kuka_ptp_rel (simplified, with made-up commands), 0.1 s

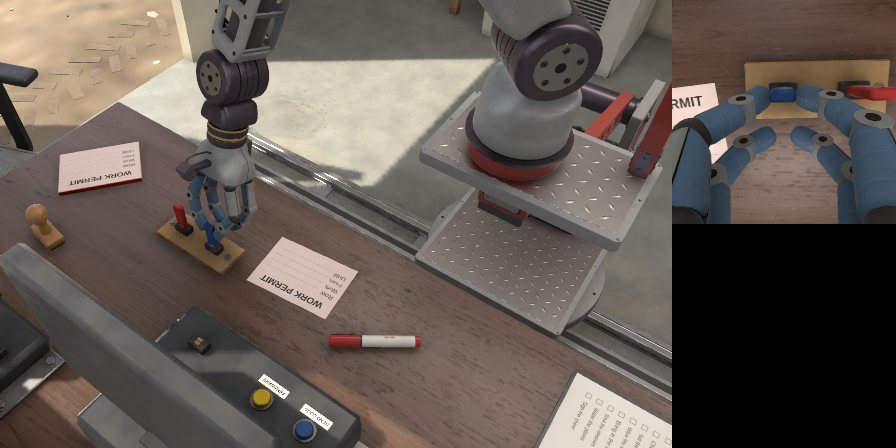R joints 45 34 124 55 16 -8, 695 -319 62, 31 0 -95, 1 -100 0, 16, tips 18 -17 147, 18 16 147, -18 13 147, -18 -15 146. Torso joints 357. Camera 1105 219 802, -53 -39 -75, -59 80 0

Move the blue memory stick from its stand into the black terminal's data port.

GRIP(15.6)
SET_ring({ring_x 0.0, ring_y 1.4, ring_z 0.0})
